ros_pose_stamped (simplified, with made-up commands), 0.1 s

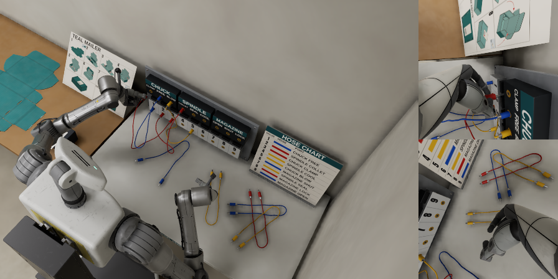R 514 -220 130, 48 69 -55, 18 -69 -71, 11, tips 16 31 122, 18 70 123, 7 47 80, -11 43 71. L 710 243 203, 60 -71 -37, 0 -47 89, 1, tips 18 -38 122, 19 -61 123, 7 -49 67, -11 -46 60. Base. Camera -206 -545 1715, 50 22 -84, 52 -85 8
right_pose: {position: {x: 0.5142, y: -0.2199, z: 0.1299}, orientation: {x: -0.879, y: 0.017, z: -0.264, w: 0.396}}
right_gripper: {position: 0.0113}
right_thumb: {thumb_x: 0.0165, thumb_y: 0.0311, thumb_z: 0.1222}
right_index: {index_x: 0.0180, index_y: 0.0703, index_z: 0.1232}
right_middle: {middle_x: 0.0066, middle_y: 0.0469, middle_z: 0.0800}
right_ring: {ring_x: -0.0107, ring_y: 0.0432, ring_z: 0.0712}
left_pose: {position: {x: 0.7098, y: 0.2432, z: 0.2028}, orientation: {x: 0.812, y: 0.165, z: 0.272, w: 0.490}}
left_gripper: {position: 0.0008}
left_thumb: {thumb_x: 0.0177, thumb_y: -0.0379, thumb_z: 0.1215}
left_index: {index_x: 0.0190, index_y: -0.0614, index_z: 0.1231}
left_middle: {middle_x: 0.0067, middle_y: -0.0485, middle_z: 0.0675}
left_ring: {ring_x: -0.0108, ring_y: -0.0463, ring_z: 0.0599}
base: {forward: 0.0000, left: 0.0000, turn_left: 0.000}

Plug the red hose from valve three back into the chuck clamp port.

right_pose: {position: {x: 0.5139, y: -0.2198, z: 0.1299}, orientation: {x: -0.879, y: 0.017, z: -0.264, w: 0.397}}
right_gripper: {position: 0.0111}
right_thumb: {thumb_x: 0.0163, thumb_y: 0.0311, thumb_z: 0.1222}
right_index: {index_x: 0.0181, index_y: 0.0702, index_z: 0.1232}
right_middle: {middle_x: 0.0065, middle_y: 0.0471, middle_z: 0.0803}
right_ring: {ring_x: -0.0107, ring_y: 0.0435, ring_z: 0.0706}
left_pose: {position: {x: 0.7125, y: 0.2425, z: 0.2028}, orientation: {x: 0.812, y: 0.164, z: 0.274, w: 0.488}}
left_gripper: {position: 0.0005}
left_thumb: {thumb_x: 0.0156, thumb_y: -0.0518, thumb_z: 0.1167}
left_index: {index_x: 0.0219, index_y: -0.0477, index_z: 0.1163}
left_middle: {middle_x: 0.0067, middle_y: -0.0477, middle_z: 0.0676}
left_ring: {ring_x: -0.0108, ring_y: -0.0464, ring_z: 0.0598}
base: {forward: 0.0001, left: 0.0000, turn_left: 0.000}
